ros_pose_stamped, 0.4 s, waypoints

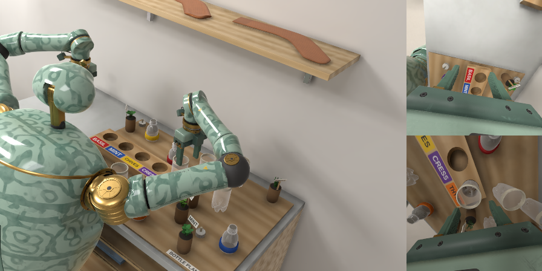R 490 -193 145, 1 0 -100, 98 -17 1, 66. L 434 286 201, 0 0 -100, 100 0 0, 67. Base. Camera -441 -801 929, 73 44 -52, 59 -80 15
right_pose: {position: {x: 0.4897, y: -0.1928, z: 0.1452}, orientation: {x: 0.766, y: 0.643, z: 0.002, w: 0.002}}
right_gripper: {position: 0.0659}
left_pose: {position: {x: 0.4343, y: 0.2862, z: 0.2006}, orientation: {x: 0.706, y: 0.708, z: 0.002, w: 0.002}}
left_gripper: {position: 0.0670}
base: {forward: 0.0000, left: 0.0000, turn_left: 0.000}

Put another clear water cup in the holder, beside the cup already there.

right_pose: {position: {x: 0.5008, y: -0.3428, z: 0.1500}, orientation: {x: 0.766, y: 0.643, z: 0.001, w: 0.002}}
left_pose: {position: {x: 0.4343, y: 0.2852, z: 0.2009}, orientation: {x: 0.706, y: 0.708, z: 0.002, w: 0.002}}
